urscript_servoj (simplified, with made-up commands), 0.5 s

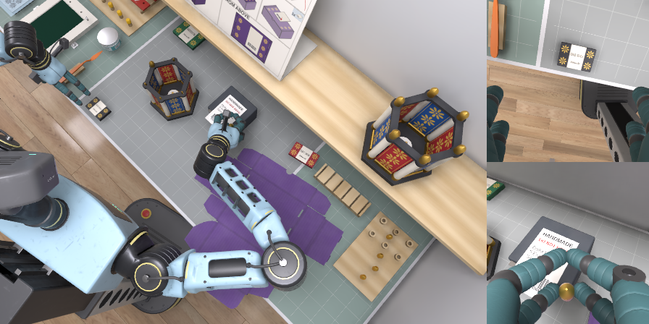R joints 112 61 -116 135 -138 56 -13, 503 -144 161, 74 21 -64, 27 -96 0, 0, tips 19 -7 131, 19 6 131, -19 13 131, -19 -15 131. L joints 13 91 5 133 -76 103 -45, 326 322 190, 0 0 -100, 0 -100 0, 112, tips 19 66 131, 19 -66 131, -19 -66 131, -19 66 131. Torso joints 634. Base. Camera 173 -390 1154, 24 15 -96, 54 -84 0
right: servoj([1.9484, 1.0611, -2.0329, 2.3629, -2.4072, 0.9841, -0.2216])
right: rq_move(255)
right: set_thumb([0.019, -0.007, 0.131])
right: set_index([0.019, 0.006, 0.131])
right: set_middle([-0.019, 0.013, 0.131])
right: set_ring([-0.019, -0.015, 0.131])
left: servoj([0.2347, 1.5907, 0.0937, 2.3270, -1.3274, 1.7948, -0.7882])
left: rq_move(0)
left: set_thumb([0.019, 0.066, 0.131])
left: set_index([0.019, -0.066, 0.131])
left: set_middle([-0.019, -0.066, 0.131])
left: set_ring([-0.019, 0.066, 0.131])
set_torso([0.634])
set_base([0.000, 0.000, 0.0000])

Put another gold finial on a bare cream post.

right: servoj([1.9514, 0.6543, -1.8953, 2.2176, -2.2676, 0.9668, -0.1875])
right: set_thumb([0.019, -0.005, 0.131])
right: set_index([0.019, 0.003, 0.129])
right: set_middle([-0.019, 0.007, 0.130])
right: set_ring([-0.019, -0.010, 0.130])
left: servoj([0.2362, 1.5904, 0.0935, 2.3265, -1.3263, 1.7951, -0.7883])
set_base([0.000, 0.000, 0.0001])
